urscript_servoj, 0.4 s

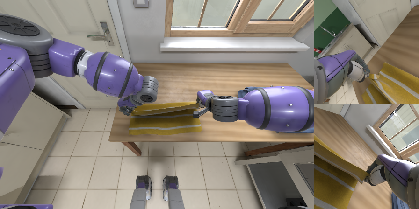R joints 97 62 -114 131 12 -71 87, 425 -221 893, 12 -18 -98, 99 7 11, 0, tips 12 47 123, 23 50 126, 2 47 126, -13 47 122. L joints 110 21 -122 110 72 -98 164, 397 132 889, -8 4 -100, -32 -95 -1, 0, tips 14 -48 121, 20 -58 125, 4 -50 123, -12 -51 121. Torso joints 477. Base. Head 0 57. Camera 133 0 1353, 54 0 -84, 0 -100 0
servoj([1.6949, 1.0859, -1.9982, 2.2872, 0.2116, -1.2362, 1.5180]) # right
rq_move(255) # right
set_thumb([0.012, 0.047, 0.123]) # right
set_index([0.023, 0.050, 0.126]) # right
set_middle([0.002, 0.047, 0.126]) # right
set_ring([-0.013, 0.047, 0.122]) # right
servoj([1.9279, 0.3599, -2.1266, 1.9279, 1.2652, -1.7058, 2.8605]) # left
rq_move(255) # left
set_thumb([0.014, -0.048, 0.121]) # left
set_index([0.020, -0.058, 0.125]) # left
set_middle([0.004, -0.050, 0.123]) # left
set_ring([-0.012, -0.051, 0.121]) # left
set_torso([0.477])
set_base([0.000, 0.000, 0.0000])
set_head([0.0010, 0.9988])

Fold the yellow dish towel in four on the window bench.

servoj([1.6410, 1.1265, -2.0628, 2.3080, 0.1006, -1.1825, 1.5762]) # right
rq_move(254) # right
set_thumb([0.018, 0.072, 0.110]) # right
set_index([0.018, 0.030, 0.116]) # right
set_middle([0.005, 0.038, 0.121]) # right
servoj([1.8842, 0.3699, -2.1819, 2.0429, 1.1502, -1.6633, 2.9469]) # left
set_thumb([0.018, -0.067, 0.111]) # left
set_index([0.020, -0.040, 0.118]) # left
set_middle([0.004, -0.048, 0.121]) # left
set_ring([-0.012, -0.050, 0.121]) # left
